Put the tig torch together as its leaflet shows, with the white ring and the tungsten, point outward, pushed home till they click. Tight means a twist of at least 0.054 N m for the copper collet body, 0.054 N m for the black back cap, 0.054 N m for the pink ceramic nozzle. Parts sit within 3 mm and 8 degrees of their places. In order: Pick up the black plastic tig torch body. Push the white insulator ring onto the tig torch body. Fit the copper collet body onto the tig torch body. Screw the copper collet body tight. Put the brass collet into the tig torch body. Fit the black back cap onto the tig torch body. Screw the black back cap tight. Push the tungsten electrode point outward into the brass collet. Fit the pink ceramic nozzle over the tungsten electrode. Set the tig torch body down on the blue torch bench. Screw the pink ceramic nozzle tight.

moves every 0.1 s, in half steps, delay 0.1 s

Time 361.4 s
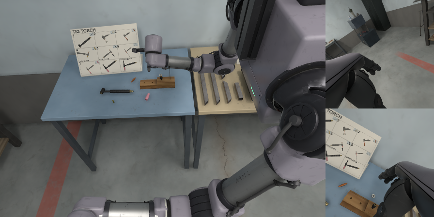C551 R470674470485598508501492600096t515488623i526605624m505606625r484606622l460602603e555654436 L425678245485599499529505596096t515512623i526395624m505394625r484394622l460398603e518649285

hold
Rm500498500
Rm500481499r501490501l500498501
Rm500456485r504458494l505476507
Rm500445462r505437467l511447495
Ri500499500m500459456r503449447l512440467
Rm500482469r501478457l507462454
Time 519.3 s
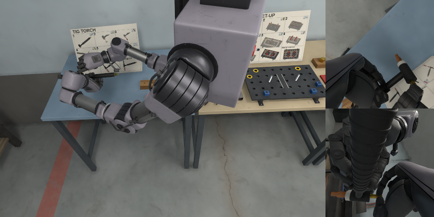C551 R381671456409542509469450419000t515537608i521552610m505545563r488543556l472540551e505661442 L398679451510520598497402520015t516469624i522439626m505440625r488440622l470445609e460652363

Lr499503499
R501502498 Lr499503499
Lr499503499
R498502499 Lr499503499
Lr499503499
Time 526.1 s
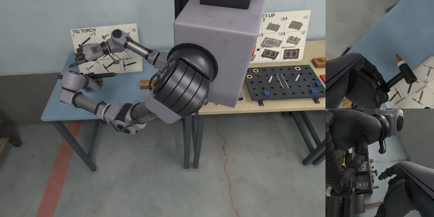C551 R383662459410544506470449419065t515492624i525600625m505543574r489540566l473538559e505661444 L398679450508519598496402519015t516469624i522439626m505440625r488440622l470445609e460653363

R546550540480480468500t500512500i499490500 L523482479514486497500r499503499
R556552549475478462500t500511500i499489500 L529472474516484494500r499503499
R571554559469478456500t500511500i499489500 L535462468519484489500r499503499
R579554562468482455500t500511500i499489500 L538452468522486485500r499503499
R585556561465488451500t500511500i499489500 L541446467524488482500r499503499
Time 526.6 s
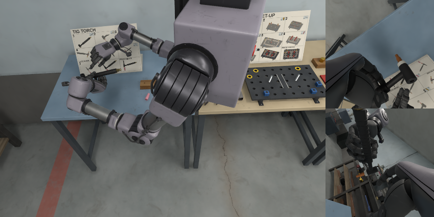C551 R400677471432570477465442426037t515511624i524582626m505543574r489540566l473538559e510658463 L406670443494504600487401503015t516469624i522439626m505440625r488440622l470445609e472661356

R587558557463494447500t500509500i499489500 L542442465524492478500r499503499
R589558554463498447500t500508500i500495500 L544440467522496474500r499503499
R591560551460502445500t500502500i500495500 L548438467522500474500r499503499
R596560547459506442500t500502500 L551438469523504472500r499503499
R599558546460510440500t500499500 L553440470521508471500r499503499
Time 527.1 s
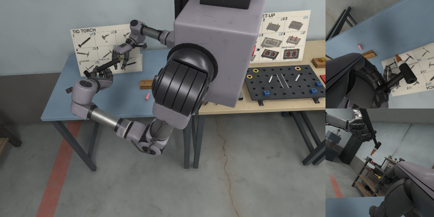C551 R427694485471580447437442448020t515522624i523570626m505543574r489540566l473538559e517653479 L418653433487486598465408482015t516469624i522439626m505440625r488440622l470445609e481667348

R601554547462512441500t500505499i499493498m500500499r500500499l500500499 L552442472521512471500r499503499
R600550549465514441500t500502500i500499500m500500501r500500501l500500501 L553442475523514472500r499503499
R602548553468516436500t500503500i500497500m500501500r500500499l500499500 L554442473523518472500r499503499
R601544554475518436500t500500501i500503501m500500501r500500501l500500501 L548444474523522472500r499503499
R596542554481518437500 L541446474525524473500r499503499
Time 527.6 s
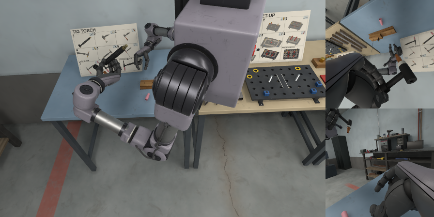C551 R456707497505563423406475474015t515525624i522566625m505544574r489540566l473537559e522649488 L433637425493469595439426471015t516469624i522439626m505440625r488440622l470445609e485669343

R587538546487518443500t500499500 L534452477524524475500r499503499
R579534536490516450500 L527458477522522478500r499503499
R568530521493512460500 L522464478518518483500r499503499
R544522503496508473500 L516470479514516486500r499503499
R527520489499504487500 L512476482513514487500r499503499
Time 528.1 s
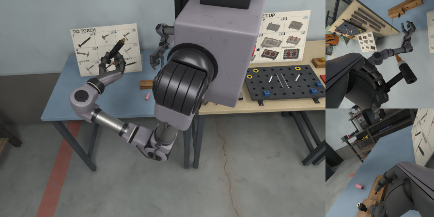C551 R479716506518548414402519490017t515524624i522568626m505543575r489540567l473538560e525645494 L442624418502452588420446473015t516469624i522439626m505440625r488440622l470445609e485669343

R513514480501500496500 L510482485511510491500r499503499
R505508482 L507488490508506496500r499503499
L502494497504504498500r499503500
Lr499503500
L499498502r499503499
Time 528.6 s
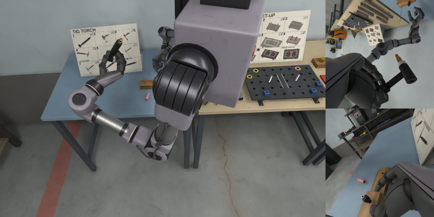C551 R481719503519547414403522491017t515524624i522568626m505543575r489540567l473538560e533649491 L444621415505446584415453476015t516469624i522439626m505440625r488440622l470445609e486669344

Lr499504499
R501502496 Lr499504499
R499504490 Lr499503499
R498506482 Li498524489r499504499
R497510476 Lr499504499
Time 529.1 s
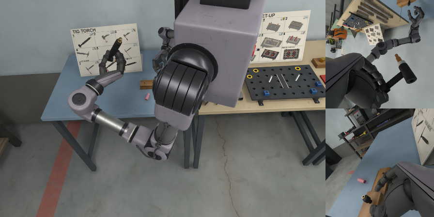C551 R481719501519547414403522490017t515524624i522568626m505543575r489540567l473538560e534650491 L444621415505446584415453475015t516469624i522439626m505440625r488440622l470445609e485669344

R497512472 Lr499504499
R499512473 Lr499504499
R501512477 Lr499504499
R503510481 Lr499504499
R504508486 Lr499504499
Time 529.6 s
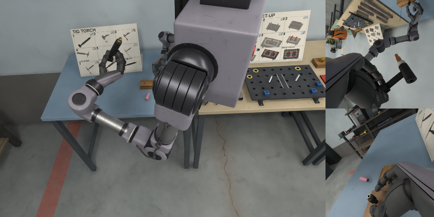C551 R481722494519547414403522490017t515524624i522568626m505543575r489540567l473538560e539654487 L444621415505446584415453475015t516469624i522440626m505440625r488441622l470445609e485669344

R504506491 Lr499504499
R500504493 Lt504463482r499504499
Lr499505498
Lr499505498
Lr499505498
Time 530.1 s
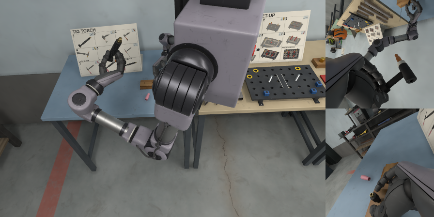C551 R481724492519547414403522491017t515524624i522568626m505543575r489540567l473538560e541655485 L444621415505446584415453475015t516469624i522440626m505440625r488441622l470445609e485669344

Lr499504499
Rt500504500i500496500
Rt500505500i500494500
Rt500505500 Lr499504498
Rt500504500i500494500 Lr499505498
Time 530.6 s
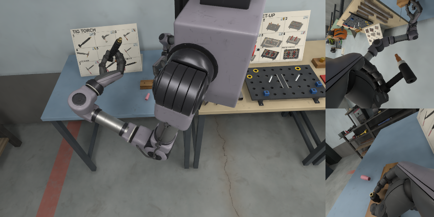C551 R481724492519547414403522491011t515528624i522564626m505543575r489540567l473538560e541655485 L444621415505446584415453475015t516469624i522440626m505440625r488441622l470445609e485669344

Rt500504500i500494500 Lr499504499
Rt500504500i500494500 Lr499504499
Rt500504500i500494500
Rt500502500i500499499 Lr499504498
Rt500507498i499491497m500500499r500500499l500500499 Lr499504498
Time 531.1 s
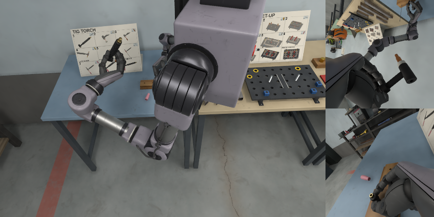C551 R481723492519547414403522491003t515532625i521558627m505543575r489540567l473538560e541655485 L443621415505446584415453475015t516469624i522440626m505440625r488441622l470445609e485669344

Rt502514495i499484493m500500497r500500497l500500497 Lr499504499
Rt502519493i498479491 Lr499503499
Rm500500497r500500497 Lr499503499
Rt503519494i498480491m500500497r500500497l500500498 Lr499504499
Rm500500497r500500497l500500498 Lr499504499
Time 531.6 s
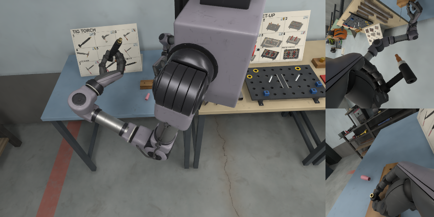C551 R481723492519547414403522491001t514534624i521556626m505543571r489540563l473538557e541655485 L444621415505446584415453475015t516469624i522440626m505440625r488440622l470445609e485669344

Rt504519493m500500497r500500497l500500498 Lr499504499
Rm500500497r500500497l500500498 Lr499504499
Lr499504499
R501488503m500500497r500501497l500501498 Lr499504499
R499470504 Lr499505498
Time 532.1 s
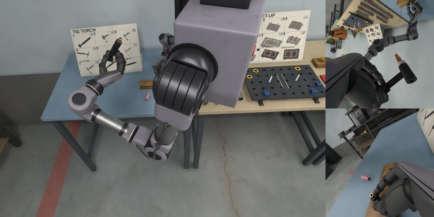C551 R481723492519547414403522491000t514534624i521556626m505544567r489540559l473538554e541655485 L443621415505446584415453475015t516469624i522440626m505440625r488441622l470445609e485669344

R501454503m500500497l500501498 Lr499505498
R500444500m500501498r500501499l500501498 Lr499504498
R491446489498498506500 Lr499504499
R472452474495494516500 Lr499504499
R449454457493488529500 Lr499504499
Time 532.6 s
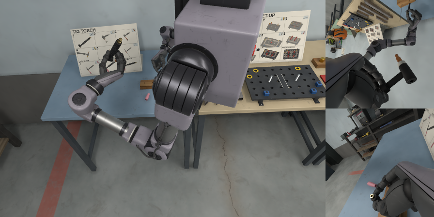C551 R480710491519548414402519489001t513535624i521556626m505544563r488542556l472539551e551654487 L444621415505446584415453475015t516469624i522440626m505440625r488441622l470445609e485669344

R432456443491484542500
R423454435491484549500t506518494i498479491r500501500l500501500
R418446429491482554500
R419440430492484555500 Lr499504499
R421434431491486557500 Lr499504499
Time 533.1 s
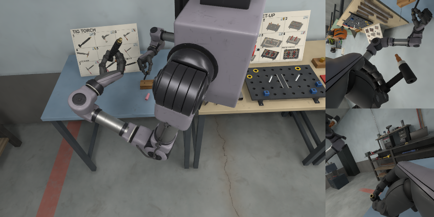C551 R460696474512548413407475474001t514534624i521556626m505545563r488543556l472540551e542658482 L444621415505446584415453475015t516469624i522440626m505440625r488441622l470445609e485669344

R425430429490486558500 Lr499504498
R428426428492486559500t505520493 Lr499505498
R434420430493488558500 Lr499504498
R437416432490490558500 Lr499503499
R443412434490492558500 Lr499503499
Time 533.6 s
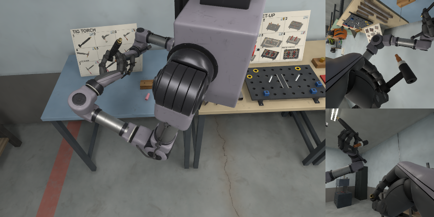C551 R439676454497545411439428467001t514534624i521555626m505545563r488543556l472540551e526660473 L444621415505446584415453475015t516469624i522440626m505440625r488441622l470445609e485669344

R446408433490492558500 Lr499503499
R452406435488494559500 Lr499504499
R458404436488496559500 Lr499504499
R464400438487496556500 Lr499504499
R470398440487496556500 Lr499504499
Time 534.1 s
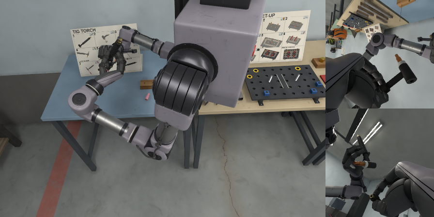C551 R425649436481529406490404473001t514534624i521555626m505545563r488543556l472540551e510659463 L444621415505446584415453475015t516469624i522440626m505440625r488441622l470445609e485669344

R477404444486498553500 Lr499504499
R484410448484498549500t506520493 Lr499504499
R494422458486498543500 Lr499504499
R507444471490498534500 Lr499504498
R519472486492500523500 Lr499505498
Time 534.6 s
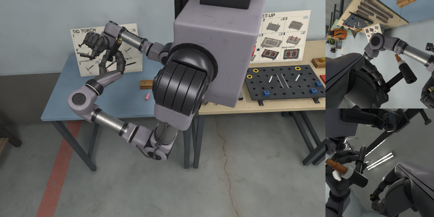C551 R420624422474506404535407485001t515533624i521555626m505545563r488543556l472540551e498654454 L443621415505446584415453475015t516469624i522440626m505440625r488441622l470445609e485669344

R524500499 Lr499504499
R521512504 Lr499503499
R509508504 Lr499504499
Lr499504499
Lr499504499
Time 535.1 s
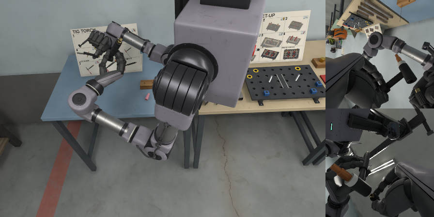C551 R425623422474502404541410487002t515533624i521555626m505545563r488543556l472540551e500656453 L444621415505446584415453475015t516469624i522440626m505440625r488441622l470445609e485669344

Lr499504498
R502502501499500502500 Lr499505498
R505502503497502505500 Lr499504499
R507504504494504508500 Lr499503499
R509506504491504511500 Lr499504499
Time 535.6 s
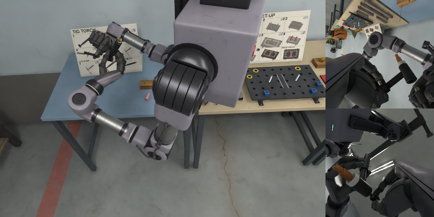C551 R425623422473500404543411488002t515533624i521555626m505545563r488543556l472540551e501656453 L444621415505446584415453475015t516469624i522440626m505440625r488441622l470445609e485669344

R511508505491504511500 Lr499504499
R509508504493504510500 Lr499504499
R505506503494502508500 Lr499504498
R503504502496500507500 Lr499505498
R504502501498500506500 Lr499504499
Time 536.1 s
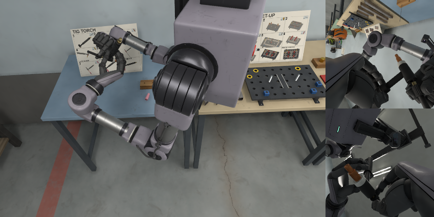C551 R427625423470490405551414493002t515533624i521555626m505545563r488543556l472540551e503658453 L444621415505446584415453475015t516469624i522440626m505440625r488441622l470445609e485669344

R504502501498500506500 Lr499503499
Lr499504499
R502502501 Lr499504499
R503500502 Lr499504499
R504498501 Lr499504498
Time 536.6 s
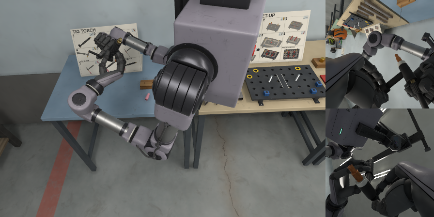C551 R428625424471488405554416494002t515533624i521555626m505545563r488543556l472540551e503658453 L444621415505446584415453475014t516469624i522439626m505440625r488441622l470445609e485669344

Lr499504498
R503498499 Lr499504499
Lr499503499
R501500503 Lr499503499
R501500503502500497500 Lr499504499
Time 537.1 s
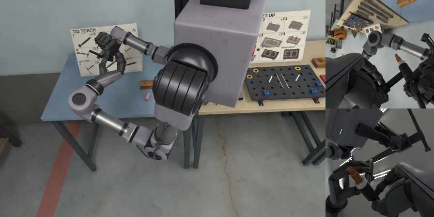C551 R429625424471489405554416493002t514533624i521555626m505545563r488543556l472540551e504658453 L444620415505446584415453476015t515469624i522439626m505440625r488440622l470445609e485669344

R501498498503500492500 Lr499504499
R501500498503502488500i499482491 Lr499504499
R500502500504502486500 Lr499504498
R499502502503502488500 Lr499505498
R500502500502500489500 Lr499504499
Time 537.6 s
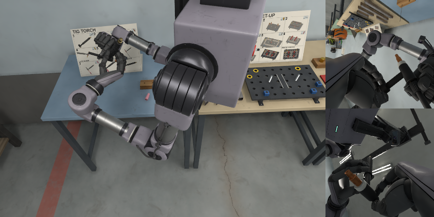C551 R429625424469494405546412490002t515533624i521555625m505545563r488543556l472540551e506659453 L444621415505446584415453475015t515469624i522440626m505440625r488440622l470445609e485669344

Lr499503499
R500502500 Lr499504499
R500502500 Lr499504499
Lr499504499
Lr499504499
Lr499504498
Lr499504498
Rt503511497i499490496 Lr499504499
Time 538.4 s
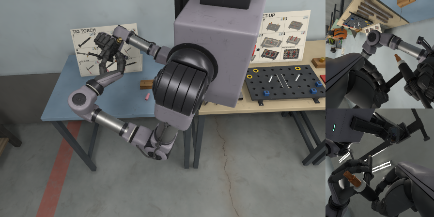C551 R429626424469496405543410490002t515533624i521555626m505545563r488543556l472540551e507660453 L444621415505446584415453475014t516469624i522439626m505440625r488441622l470445609e485669344

Rt500499500i500499500 Lr499503499
R497502501i500501500 Lr499504499
Rt500499500
Rt500499500i500500499
Ri500500499
Rt500495500i500504500m500500501
R501502506t500493500i501510500m500499505r500498504l500498504
R504502512t500492500i501513500m500498507r500497506l501497505
